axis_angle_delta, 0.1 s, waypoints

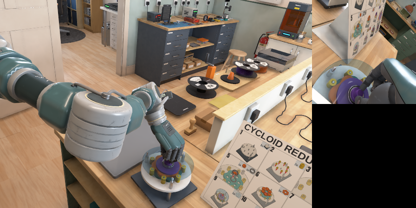R 425 -455 128, 0 0 -100, 15 -99 0, 3, tips 15 33 124, 16 59 125, 6 44 72, -10 40 63, -21 39 57. Base. Camera -46 -775 659, 65 56 -51, 70 -70 12

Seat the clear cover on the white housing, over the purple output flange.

position: 0.0 0.3 0.0; gripper: 0.0; thumb: 0.1 0.8 -0.2; index: 0.1 -0.8 -0.3; middle: 0.0 0.0 -0.5; ring: 0.0 0.0 -0.4; little: 0.0 0.0 -0.3
base: 0.0 -0.1 0.0
